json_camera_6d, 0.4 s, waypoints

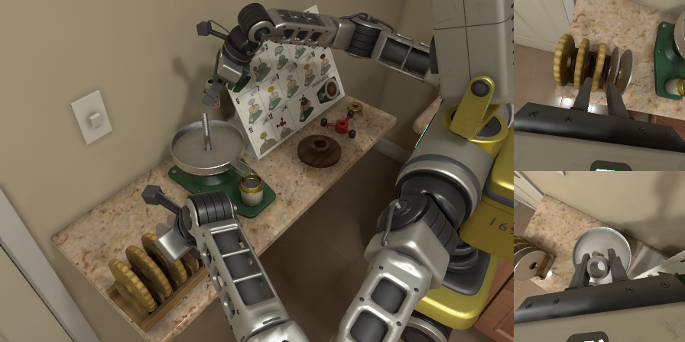R -113 -178 990, -53 59 61, 2 -71 70, 29. L -152 136 790, -39 36 85, 66 -54 53, 26. Base. Camera 827, -1 -70 -71
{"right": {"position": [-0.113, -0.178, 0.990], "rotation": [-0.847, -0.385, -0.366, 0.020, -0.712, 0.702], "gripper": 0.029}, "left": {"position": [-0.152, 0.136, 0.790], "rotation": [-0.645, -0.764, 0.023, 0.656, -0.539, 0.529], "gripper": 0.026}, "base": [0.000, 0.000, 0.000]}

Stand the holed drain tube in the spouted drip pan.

{"right": {"position": [-0.136, -0.168, 0.985], "rotation": [-0.843, -0.359, -0.401, -0.032, -0.709, 0.704], "gripper": 0.000}, "left": {"position": [-0.151, 0.136, 0.790], "rotation": [-0.645, -0.764, 0.023, 0.657, -0.539, 0.528], "gripper": 0.026}, "base": [0.000, 0.000, 0.000]}
